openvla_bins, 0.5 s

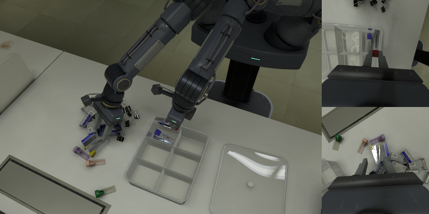R -206 84 951, -35 77 53, -61 -62 50, 47. L 44 46 922, -16 45 88, 42 -77 48, 17. Camera 1631, -4 -60 -80

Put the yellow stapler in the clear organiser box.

112 162 152 128 129 129 109 129 153 156 128 128 128 26
